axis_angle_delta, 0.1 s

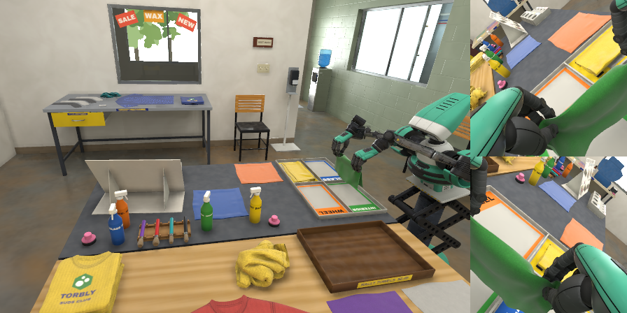R 598 -129 175, 2 8 -100, 99 14 3, 1, tips 10 43 122, 20 57 126, 3 62 127, -13 53 123, -28 53 109. L 600 53 174, 1 -7 -100, -99 17 -2, 0, tips 20 -49 121, 25 -61 126, 4 -53 123, -12 -52 122, -28 -54 109. Base. Camera 1501 1214 806, -18 -89 -41, -98 18 4

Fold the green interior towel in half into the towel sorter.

right position: -0.5 0.9 0.0; rotation: -0.76 0.17 -0.62 0.1; gripper: 0.0; thumb: 1.0 3.7 -2.2; index: -0.1 -2.4 -1.2; middle: 0.2 -1.5 -0.7; ring: 0.0 -0.1 -0.1; little: 0.0 0.0 0.0
left position: -0.6 1.0 0.0; thumb: 0.1 -3.0 -2.0; index: -0.5 2.5 -1.1; middle: 0.1 0.7 -0.4; ring: 0.0 0.0 0.0; little: 0.0 0.0 0.0
base: 0.0 0.0 0.0
